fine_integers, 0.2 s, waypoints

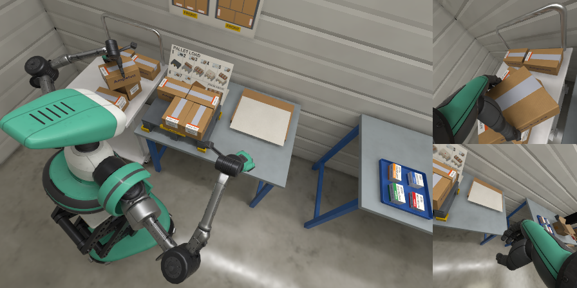R 403 -440 364, 0 1 -100, 100 -8 0, 30, tips 15 24 125, 21 70 125, 4 70 125, -12 70 122, -28 72 109. L 482 404 272, 0 -1 -100, -27 -96 1, 96, tips 15 16 121, 21 -112 120, 4 -111 123, -13 -111 120, -28 -105 102. Base. Camera 15 -555 1160, 45 26 -85, 64 -76 11
40304,-43977,36423,-23055,-21214,-66,3020,1504,2441,12450,2095,6959,12519,407,6963,12494,-1244,6970,12174,-2768,7227,10922,48156,40440,27200,31020,-4321,84,9600,1518,1554,12095,2092,-11213,12039,389,-11068,12288,-1275,-11055,11982,-2816,-10453,10213,0,0,0

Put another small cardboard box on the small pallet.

40304,-44035,36460,-23052,-21210,-73,3052,1512,2458,12506,2093,6965,12517,408,6912,12541,-1246,6965,12177,-2760,7213,10921,48594,37112,27563,31181,-2964,87,9600,1217,-42,12392,2009,-9650,12511,451,-10003,12418,-1231,-10100,12260,-2756,-10426,10296,3,8,1
